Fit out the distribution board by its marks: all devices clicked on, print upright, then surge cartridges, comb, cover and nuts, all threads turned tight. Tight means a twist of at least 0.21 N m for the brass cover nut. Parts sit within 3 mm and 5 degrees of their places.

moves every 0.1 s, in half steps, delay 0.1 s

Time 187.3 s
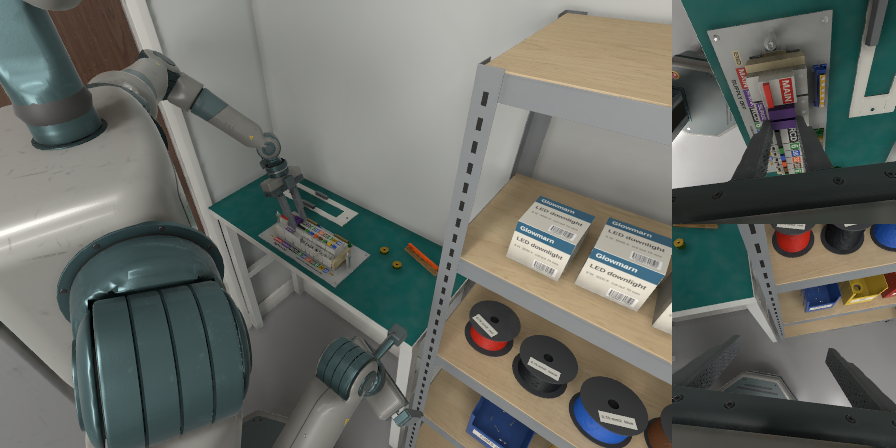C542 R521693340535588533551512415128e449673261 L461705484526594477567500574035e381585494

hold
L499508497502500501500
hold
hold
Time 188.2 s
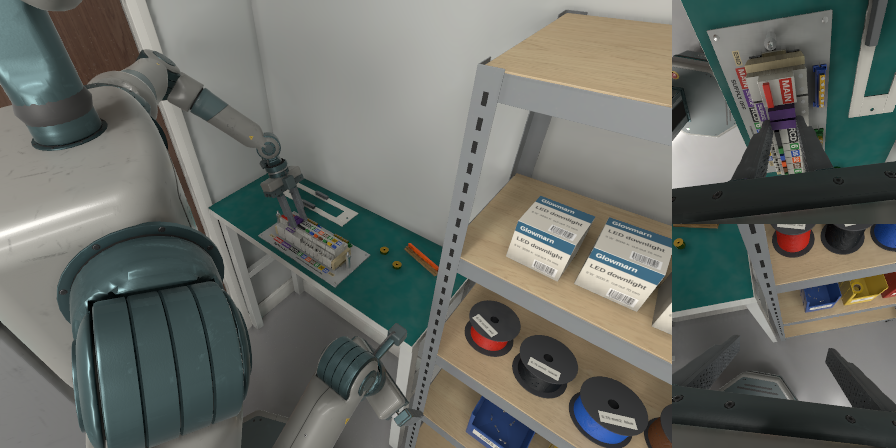C542 R521693340535588533551512415128e449673261 L461705484526594477567500575035e381585494

L496506499
L496514499
L496522499
L496530500
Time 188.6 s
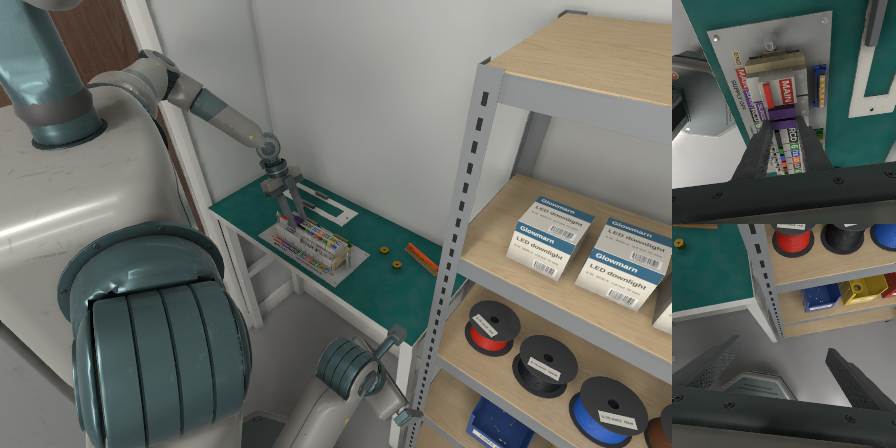C542 R521693340535588533551512415128e449673261 L461706484526594477567500575035e381585493

hold
L496526500
L496516499
L497504497
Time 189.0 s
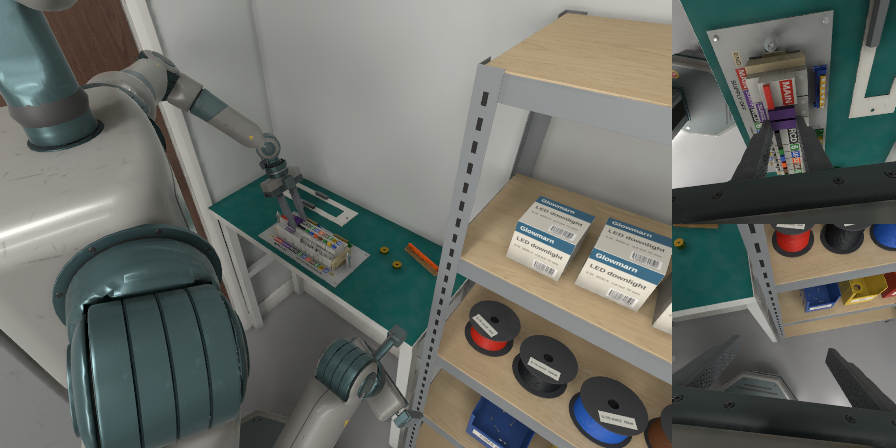C542 R521693340535588533551512415128e449673261 L461706484526594477567500575035e381586493

L499498497
L499492497
hold
hold
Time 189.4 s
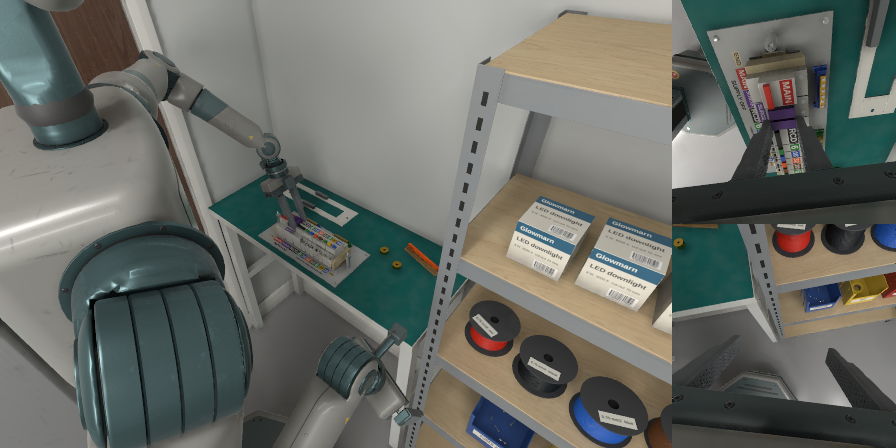C542 R521693340535588533551512415128e449673261 L461706484526594477567500575035e380585493

hold
hold
hold
L499494497
L499492497
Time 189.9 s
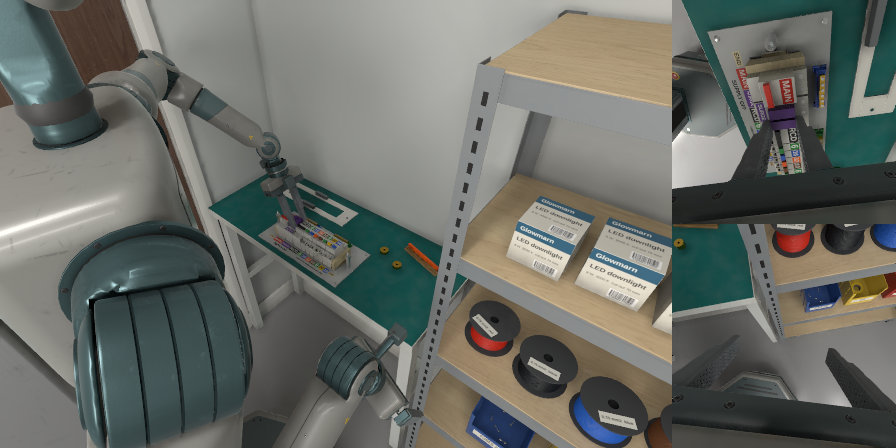C542 R521693340535588533551512415128e449673261 L461705484525594477567500575035e380585493

hold
hold
hold
hold
L499492497
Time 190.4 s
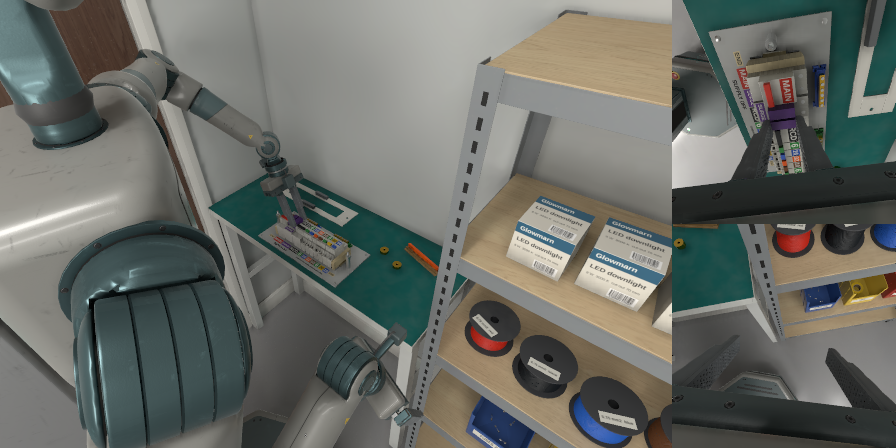C542 R521693340535588533551512415128e449673261 L460705484525594477567500575035e380585493

L499488497
L499484497
L500484496
hold
L501490498
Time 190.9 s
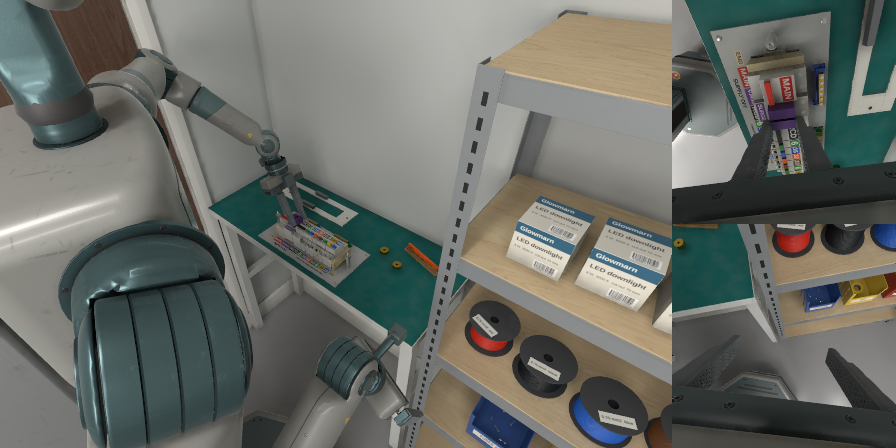C542 R521693340535588533551512415128e449673261 L460703484525594477567500575035e379584493

hold
hold
hold
L499500497
